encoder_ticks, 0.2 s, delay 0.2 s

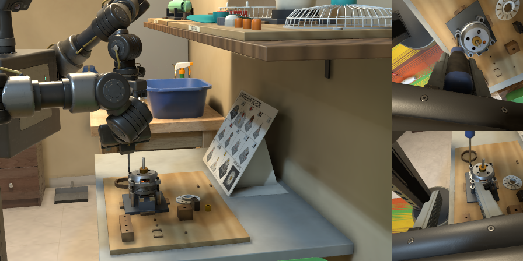R joints 103 57 -101 99 -52 63 -143, 458 -242 240, -34 81 -47, 90 42 8, 52. L joints 127 -4 -101 100 -69 34 80, 420 -37 251, 0 0 -100, 89 -46 0, 29. Torso joints 683. Base. Camera 821 -1457 558, -14 96 -22, 99 14 -1
3223,2702,894,3172,1453,2767,422,52,3494,2003,895,3186,1265,2437,2953,29,683,0,0,2048

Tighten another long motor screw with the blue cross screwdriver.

3224,2701,893,3168,1452,2769,419,52,3546,1992,814,3202,1381,2467,2314,1,682,0,0,2048
